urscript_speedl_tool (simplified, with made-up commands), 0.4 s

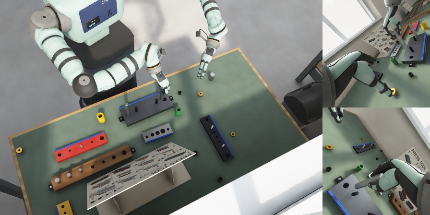R 52 1065 623, -1 100 0, 60 1 -80, 12, tips 13 25 104, 20 49 105, 5 51 105. L 232 1067 738, -21 93 -31, 18 35 92, 81, tips 13 10 103, 18 -89 104, 3 -90 105. Base. Camera 1229, 4 89 45, 100 -4 0

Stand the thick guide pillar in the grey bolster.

right: speedl(in_tool([0.065, -0.024, 0.078, 0.01, 0.01, -0.18]), a=5)
right: rq_move(254)
right: set_thumb([0.000, 0.000, 0.000])
right: set_index([0.000, 0.000, 0.000])
right: set_middle([0.000, 0.000, 0.000])
left: speedl(in_tool([0.000, 0.000, 0.000, 0.00, 0.00, 0.00]), a=5)
left: rq_move(0)
left: set_thumb([0.000, 0.000, 0.000])
left: set_index([0.000, 0.000, 0.000])
left: set_middle([0.000, 0.000, 0.000])
set_base([0.000, 0.000, 0.000])
